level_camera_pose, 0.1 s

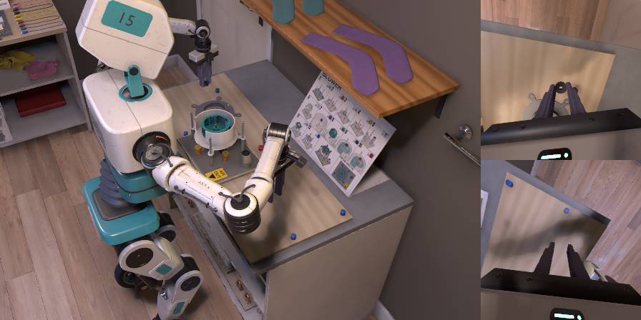R 113 1196 1094, 0 100 0, -70 0 -72, 33. L -150 1269 1833, 0 100 1, 70 -1 71, 28. Base. Camera 2142, 0 69 72, 100 0 0
R528799523500600500430500428033 L463817708500600501570499571028 B500500500

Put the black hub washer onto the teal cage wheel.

L464812696500600500570500572000
